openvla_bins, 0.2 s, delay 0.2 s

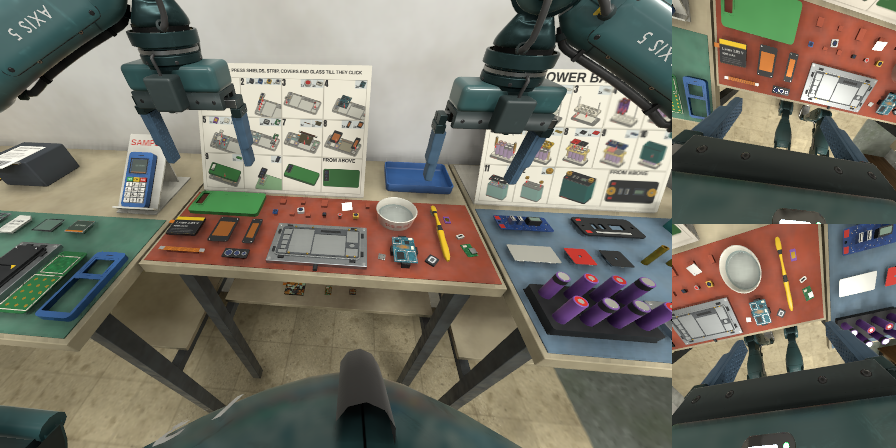R 200 -76 371, 0 73 68, 100 5 -6, 110. L -192 -105 380, 0 73 68, 100 5 -6, 110. Base. Camera 385, 0 -73 -68

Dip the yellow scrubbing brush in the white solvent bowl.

132 135 141 133 128 128 162 128 128 128 128 128 128 255 128 128 128
